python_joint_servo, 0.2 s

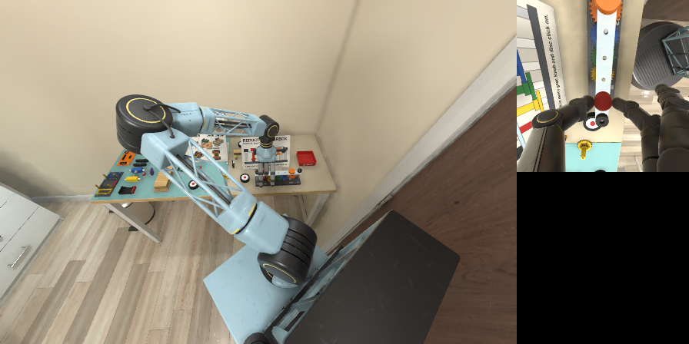R joints -25 60 -79 128 -112 -65 -58, 461 -271 905, -4 2 -100, -80 60 5, 29, tips 0 -27 175, 30 97 176, 0 26 177, -30 102 174. Torso joints 488. Base. Camera 0 155 1635, 50 -41 -77, -63 -78 0
arm.servo_j([-0.432, 1.044, -1.379, 2.234, -1.950, -1.137, -1.014])
arm.gripper.move(0.029)
arm.move_thumb(0.000, -0.027, 0.175)
arm.move_index(0.030, 0.097, 0.176)
arm.move_middle(0.000, 0.026, 0.177)
arm.move_ring(-0.030, 0.102, 0.174)
torso.move(0.488)
base.move(0.000, 0.000, 0.000)

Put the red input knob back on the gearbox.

arm.servo_j([-0.442, 1.033, -1.402, 2.231, -1.972, -1.151, -0.986])
arm.gripper.move(0.038)
arm.move_thumb(0.000, -0.031, 0.175)
arm.move_index(0.030, 0.102, 0.173)
arm.move_middle(0.000, 0.030, 0.177)
arm.move_ring(-0.030, 0.105, 0.172)
